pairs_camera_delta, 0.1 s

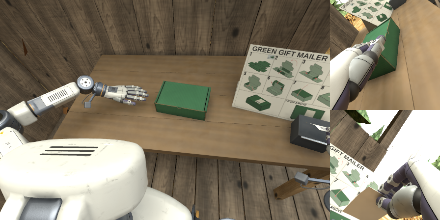R 527 70 548, 40 -38 83, 10 -88 -46, 0, tips 15 41 124, 21 51 126, 4 52 125, -12 49 121, -27 49 110. L -172 -21 861, 43 54 73, -90 27 34, 29, tips 55 -104 74, 27 -142 99, 4 -153 102, -18 -145 97, -40 -123 85. Base. Camera 1533, -10 -60 -80

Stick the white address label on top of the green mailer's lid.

R: position x=-46 y=-21 z=+24 rotation rx=+0.0 ry=-0.5 rz=-0.7 thumb thumb_x=+1 thumb_y=+10 thumb_z=-3 index index_x=-1 index_y=-7 index_z=-2 middle middle_x=+1 middle_y=-3 middle_z=-2 ring ring_x=+0 ring_y=-1 ring_z=+0 little little_x=+0 little_y=+0 little_z=+0 | L: position x=+0 y=+0 z=+1 rotation rx=-0.1 ry=+0.0 rz=+0.0 grip=+1 thumb thumb_x=+0 thumb_y=+0 thumb_z=+0 index index_x=+0 index_y=-3 index_z=-4 ring ring_x=+0 ring_y=+0 ring_z=+0 little little_x=-1 little_y=+0 little_z=+0 | base forward=+0 left=+0 turn_left=+0.0
